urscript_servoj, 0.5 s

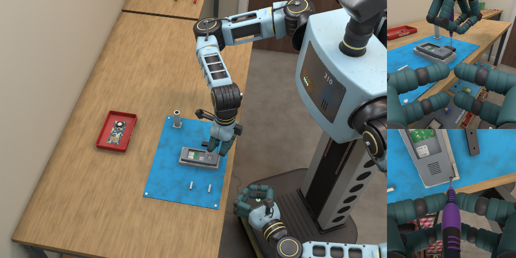R joints 74 23 -79 109 -101 99 39, 382 -16 74, -2 1 -100, -71 -70 1, 3, tips 18 -10 107, 19 9 107, -19 5 109, -19 -4 109. L joints -8 63 -18 112 145 -55 -10, 375 142 76, 11 -99 -12, -99 -11 0, 3, tips 19 10 109, 19 -10 109, -19 -10 109, -19 10 109. Torso joints 652. Base. Camera 707 680 1135, -19 -59 -79, -95 31 0
servoj([1.2963, 0.3962, -1.3730, 1.8982, -1.7591, 1.7243, 0.6884]) # right
rq_move(249) # right
set_thumb([0.018, -0.010, 0.107]) # right
set_index([0.019, 0.009, 0.107]) # right
set_middle([-0.019, 0.005, 0.109]) # right
set_ring([-0.019, -0.004, 0.109]) # right
servoj([-0.1407, 1.0981, -0.3137, 1.9493, 2.5263, -0.9564, -0.1804]) # left
rq_move(247) # left
set_thumb([0.019, 0.010, 0.109]) # left
set_index([0.019, -0.010, 0.109]) # left
set_middle([-0.019, -0.010, 0.109]) # left
set_ring([-0.019, 0.010, 0.109]) # left
set_torso([0.652])
set_base([0.000, 0.000, 0.0000])

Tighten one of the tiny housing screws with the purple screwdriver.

servoj([1.2283, 0.3701, -1.2983, 1.8319, -1.8450, 1.7593, 1.9563]) # right
rq_move(255) # right
set_thumb([0.018, 0.000, 0.100]) # right
set_index([0.028, -0.006, 0.093]) # right
set_middle([-0.019, -0.013, 0.092]) # right
set_ring([-0.019, 0.014, 0.092]) # right
servoj([-0.1395, 1.0978, -0.3146, 1.9495, 2.5260, -0.9562, -0.1792]) # left
rq_move(248) # left
set_base([0.000, 0.000, -0.0001])
